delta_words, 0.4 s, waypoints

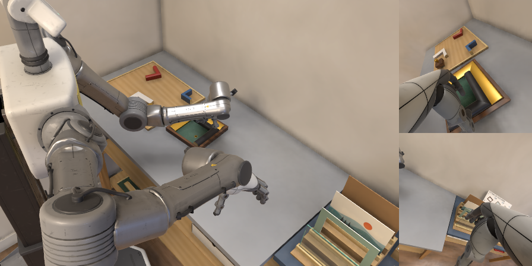R 110 817 596, 0 100 0, 91 0 42, 104, tips 9 -10 133, 25 112 135, 6 113 135, -11 113 131. L 57 1123 1220, 16 98 -11, 73 -20 -66, 21, tips 15 -25 122, 17 -77 124, 7 -47 80, -11 -43 71. Base. Camera 1194, 1 69 72, 100 -1 0

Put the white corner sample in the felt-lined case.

R near 1i500500500m500500500 L right 0 tipaway 0 open 67t494533512i505468513m500443556r500500499 B500500500
